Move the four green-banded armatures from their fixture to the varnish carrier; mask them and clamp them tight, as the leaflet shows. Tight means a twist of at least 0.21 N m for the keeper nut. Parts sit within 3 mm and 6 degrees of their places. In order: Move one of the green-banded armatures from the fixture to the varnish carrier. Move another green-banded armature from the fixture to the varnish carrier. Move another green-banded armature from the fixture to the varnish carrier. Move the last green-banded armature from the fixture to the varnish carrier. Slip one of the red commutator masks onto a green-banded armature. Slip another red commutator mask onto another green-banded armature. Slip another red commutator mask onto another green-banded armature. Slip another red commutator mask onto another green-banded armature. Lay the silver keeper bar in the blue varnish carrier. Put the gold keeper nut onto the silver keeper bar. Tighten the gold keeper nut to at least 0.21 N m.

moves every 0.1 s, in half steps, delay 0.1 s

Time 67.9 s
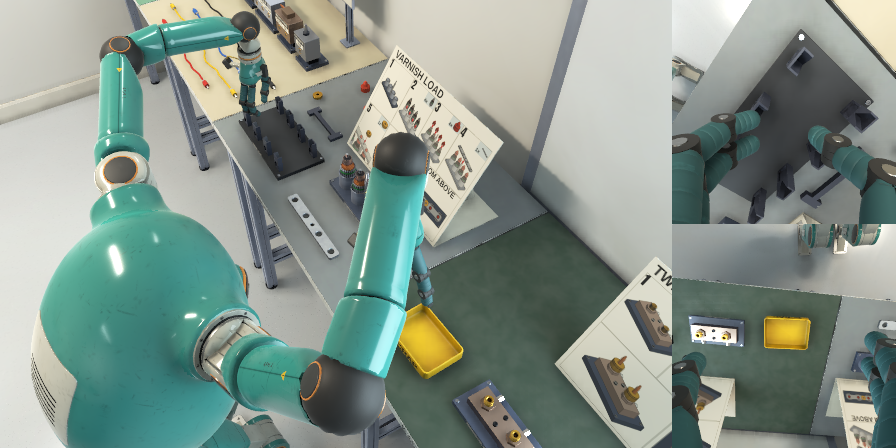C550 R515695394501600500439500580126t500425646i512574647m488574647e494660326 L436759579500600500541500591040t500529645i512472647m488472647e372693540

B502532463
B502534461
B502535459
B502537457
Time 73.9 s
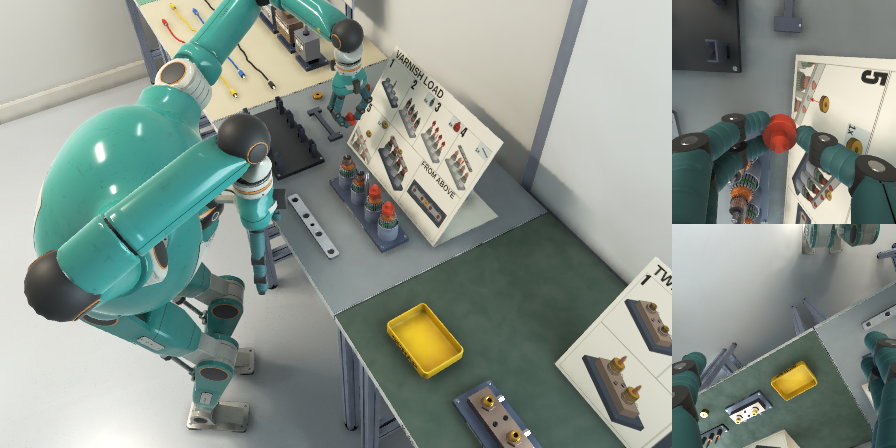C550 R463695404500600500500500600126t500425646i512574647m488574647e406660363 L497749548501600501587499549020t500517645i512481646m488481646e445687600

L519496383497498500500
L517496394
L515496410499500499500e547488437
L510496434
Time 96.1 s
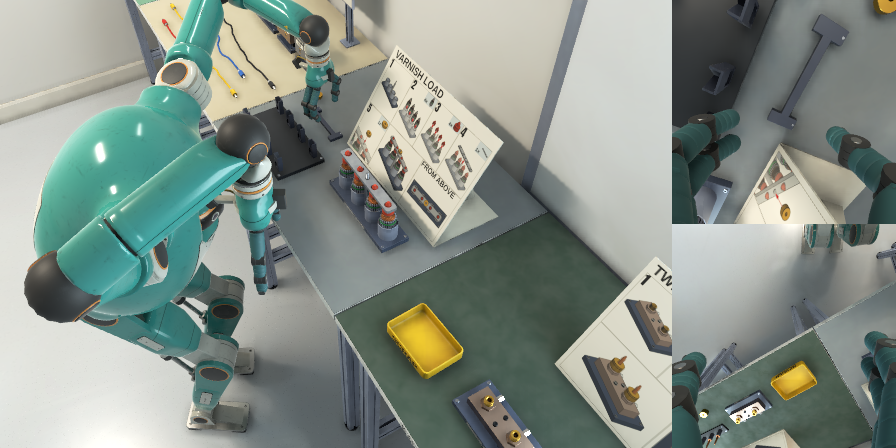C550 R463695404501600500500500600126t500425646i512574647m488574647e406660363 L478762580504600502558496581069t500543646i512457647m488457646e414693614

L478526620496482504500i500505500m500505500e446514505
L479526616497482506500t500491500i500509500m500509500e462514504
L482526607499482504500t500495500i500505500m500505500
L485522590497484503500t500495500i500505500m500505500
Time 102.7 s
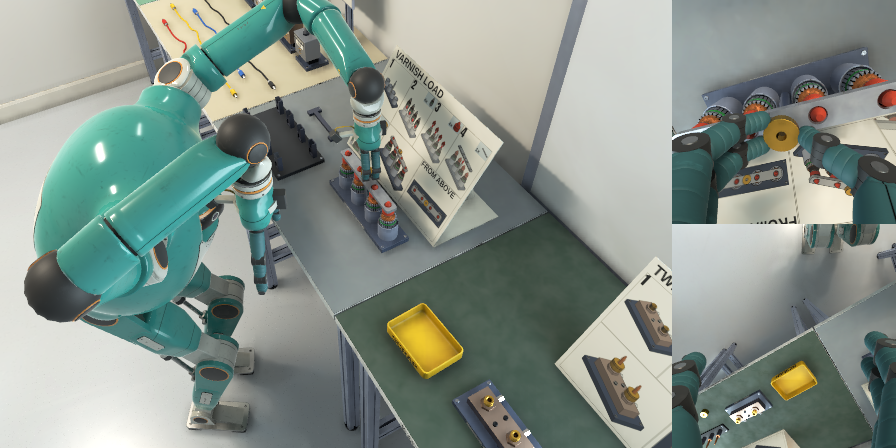C550 R463695404501600500500500600126t500425646i512574647m488574647e405660363 L507750505500600497482503598021t500519645i512481646m488481646e468681570

L500510500
L500506500500504500500
L500506500500526500500
L500504500500554500500
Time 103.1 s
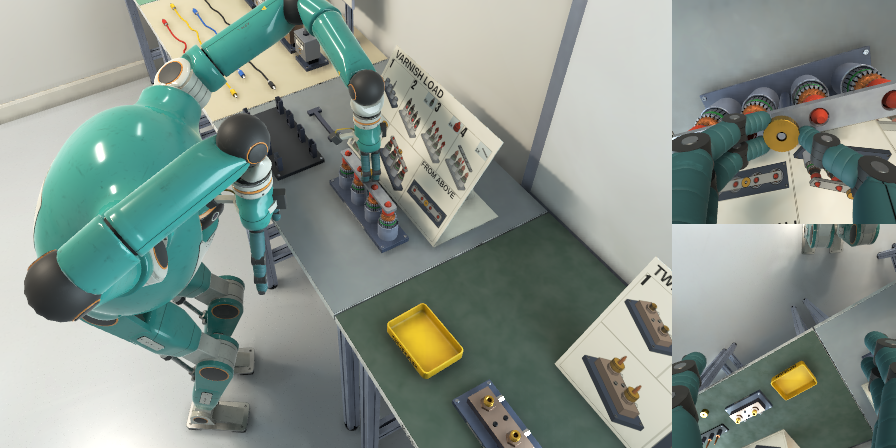C550 R463695404501600500500500600126t500425646i512574647m488574647e405660363 L507752505500600497483503599021t500519645i512481646m488482646e469682570

L500504500501584501500e504508499
L500504500503606500500
L500504500501616499500
L500504500500616500500
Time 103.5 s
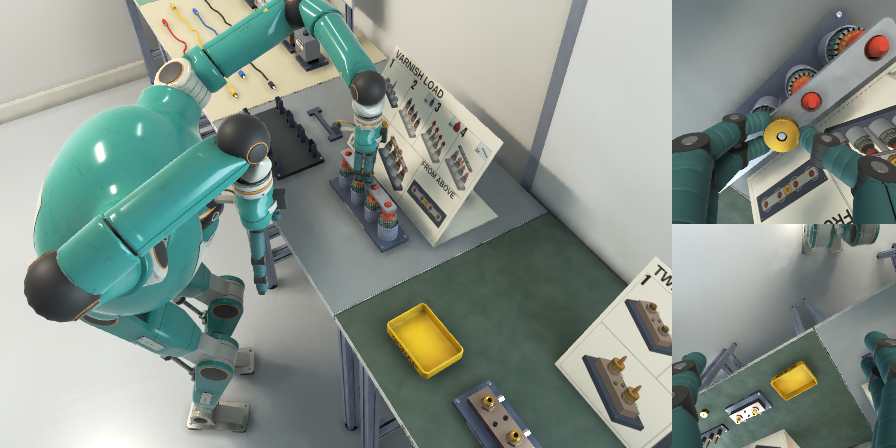C550 R463695404501600500500500600126t500425646i512574647m488574647e405660363 L507752505499600498540502592021t500519645i512481646m488482646e470684570

L500504500501618501500
L499504499503618500500e507514496
L499502499503618500500i500512496m500510497
L497502500501618501500
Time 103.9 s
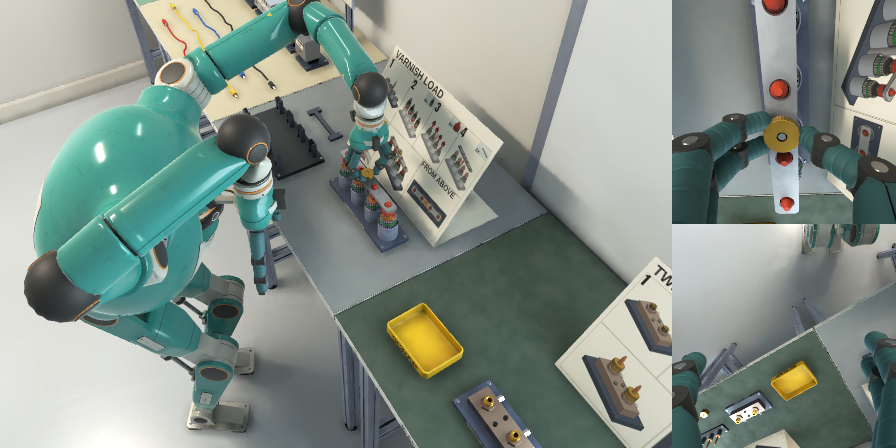C550 R463695404501600500500500600126t500425646i512574647m488574647e406660363 L507752505498600499592503538021t500519645i512482646m488482646e471688570

L499502501500618500500
L499502501501616499500e503508500
L499502501501618499500
L499502501501616501500
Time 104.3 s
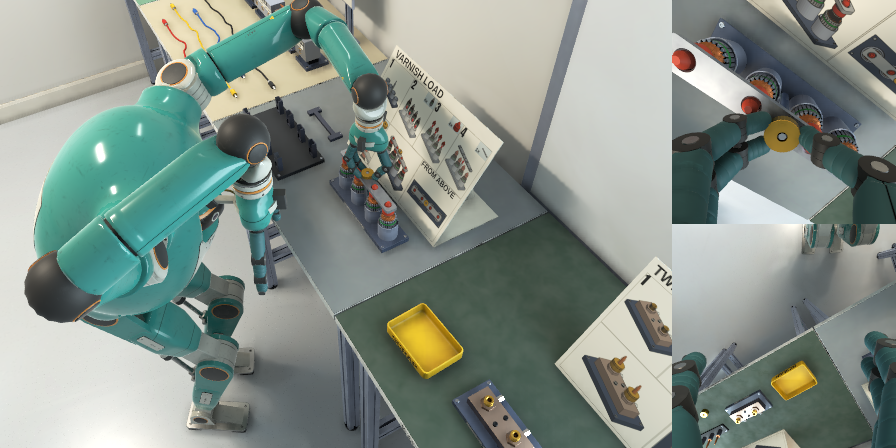C550 R463695404501600500500500600126t500425646i512574647m488574647e405660363 L507752504498600501582502443021t500520645i512482646m488482646e472690569

L499502501501616501500
L499504501501614499500e500510506
L500502503501616499500
L500502503500618500500
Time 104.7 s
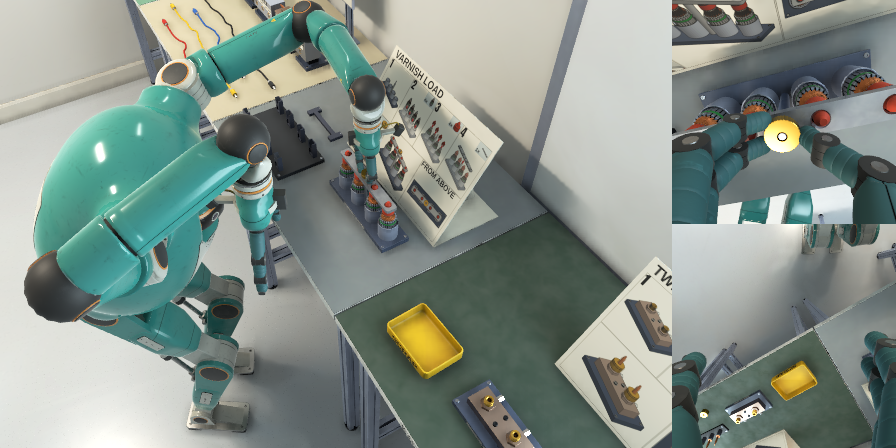C550 R463695404500600500500500600126t500425646i512574647m488574647e406660363 L506752504500600503510502401021t500519645i512482646m488482646e473693570

L500502503500616500500e500508506
L500502503501614499500
L500502503501616499500
L500502503501616501500
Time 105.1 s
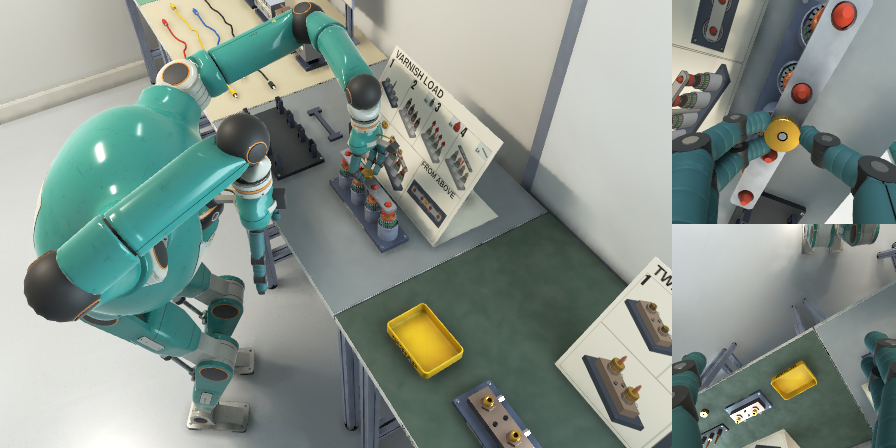C550 R463695404501600500500500600126t500425646i512574647m488574647e405660363 L506752505502600502429503429021t500520645i512482646m488482646e473695571

L501502501501616501500e499508507
L501502501500616500500
L501502501500616500500
L501502501500612500500
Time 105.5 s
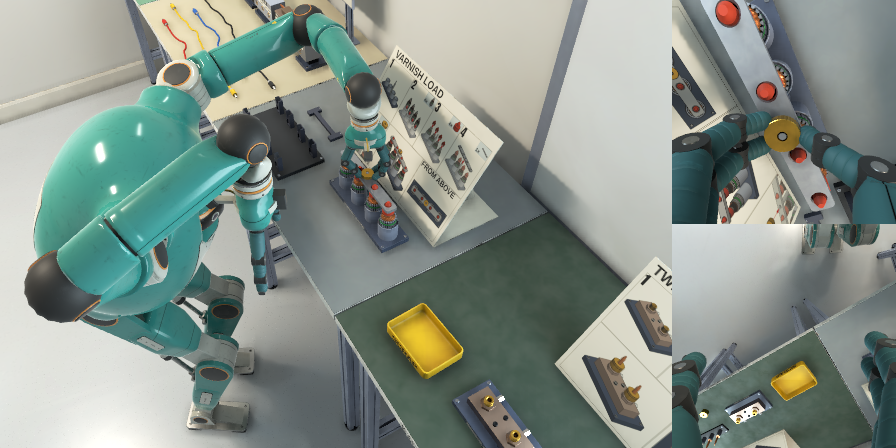C550 R463695404501600500500500600126t500425646i512574647m488574647e406660363 L506752505502600499400503509021t500520645i512482646m488482646e473698573

L501502501501594499500
L501502501501570499500e500500500
L500502500500540500500
hold
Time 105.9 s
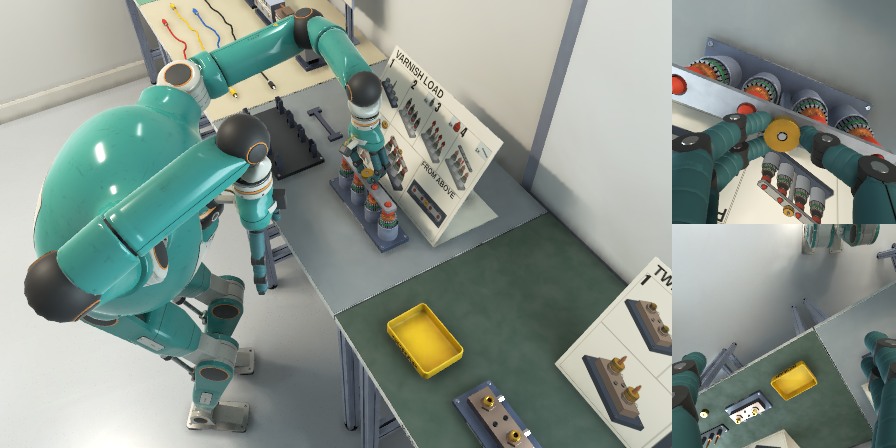C550 R463695404501600500500500600126t500425646i512574647m488574647e406660363 L506752505502600498430503571021t500519645i512482646m488482646e473700573

hold
Lt500489496i500509497m500506498
L500500500t500496499i500503499m500502500
L500498500t500501500i500499500m500499500
L500498500500496500500t500502500i500498500m500498500
L500496500500474500500t500503500i500497500m500497500
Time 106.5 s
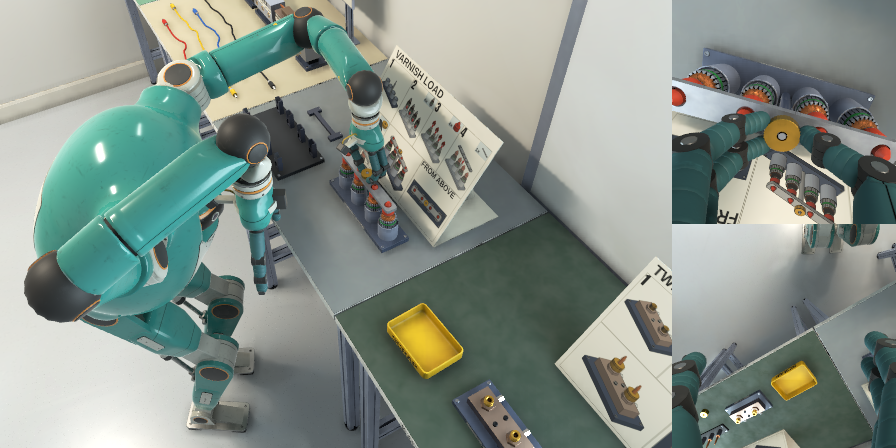C550 R463695404501600500500500600126t500425646i512574647m488574647e406660363 L506752505502600497434503575023t500520645i512480646m488481646e473700573

L500494500500446500500i500498500
L499494499500418500500
L499498499500396500500m500499500
L499500499500388500500t500501500i500499500m500498500e500486494
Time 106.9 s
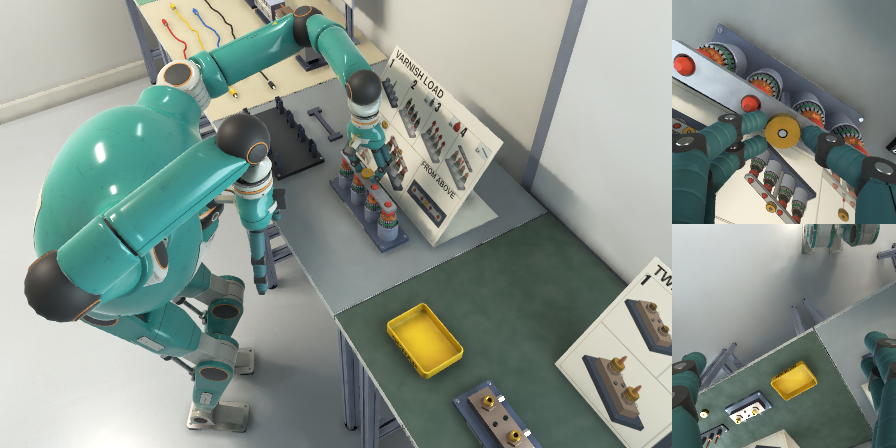C550 R463695404501600500500500600126t500425646i512574647m488574647e406660363 L506751505502600498411503545028t500523645i512478646m488479646e473698573

L501500499499388501500
L501498499499386501500t500501500i500499500
L499498499500386500500t500501500i500499500e500486494
L499500499500386500500
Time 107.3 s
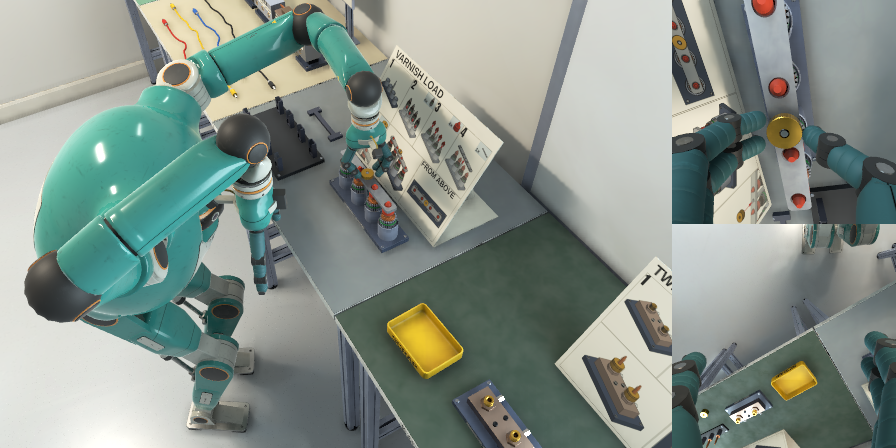C550 R463695404501600500500500600126t500425646i512574647m488574647e406660363 L506751505502600501407502462030t500524645i512477646m488477646e473696572

L501500499499386499500
L503500500499386499500e499486493
L503498500500386500500
L500500500499384501500
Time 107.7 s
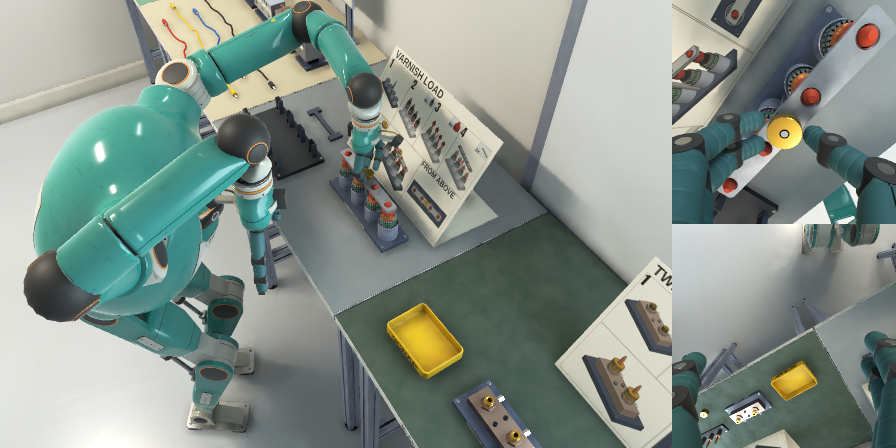C550 R463695404501600500500500600126t500425646i512574647m488574647e405660363 L507751505501600502468503405031t500525645i512476646m488477646e473693570

L500500500497386500500
L501498501499386499500e496484499
L500498500500386500500
L500500500500386500500
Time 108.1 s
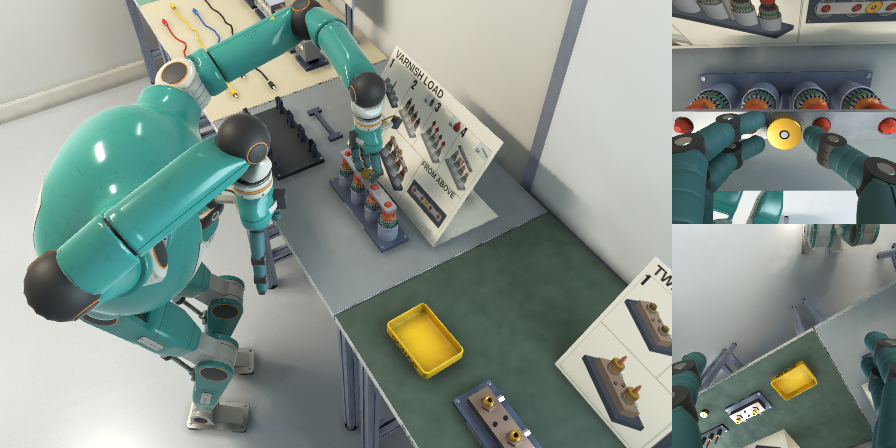C550 R463695404501600500500500600126t500425646i512574647m488574647e405660363 L507751505499600502552502415032t500525645i512476646m488477646e472691570

L500500500499386501500
L501500501499386501500e493482501
L501500501500388500500
L499498501500386500500
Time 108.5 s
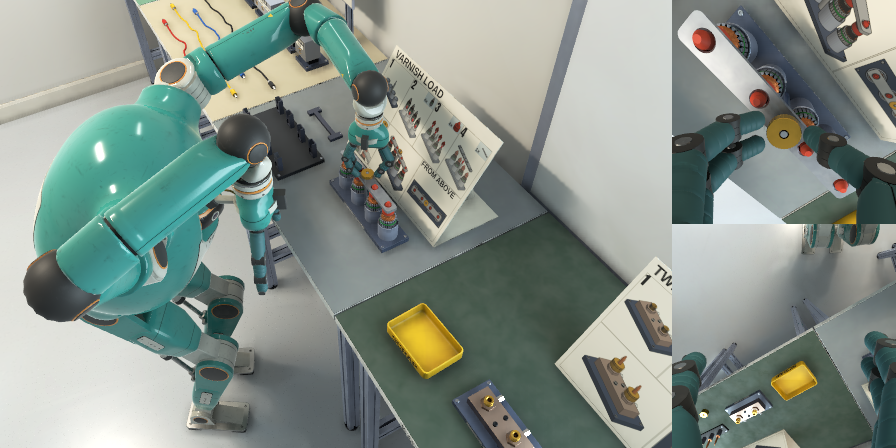C550 R463695404500600500500500600126t500425646i512574647m488574647e405660363 L507751505497600500599503484032t500525645i512476646m488477646e472688569

L499500501500386500500
L500500500500386500500
L500500500499384499500e492480500
L499498501499386499500
